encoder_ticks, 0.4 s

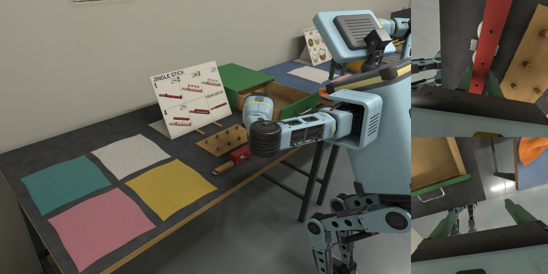R joints 14 131 35 123 128 -78 47, 394 -285 230, 0 0 -100, 0 -100 0, 110. L joints 113 78 -84 130 87 -89 -35, 387 348 45, 1 -1 -100, 100 5 1, 31. Torso joints 339. Base. Camera -328 1261 749, 64 -57 -51, -65 -76 3
2203,3536,2443,3442,3507,1158,2587,110,3332,2939,1093,3527,3037,1039,1645,31,339,0,0,2048

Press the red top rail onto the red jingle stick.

2200,3539,2444,3438,3508,1159,2586,110,3316,2935,1083,3524,3014,1053,1647,0,339,0,0,2048
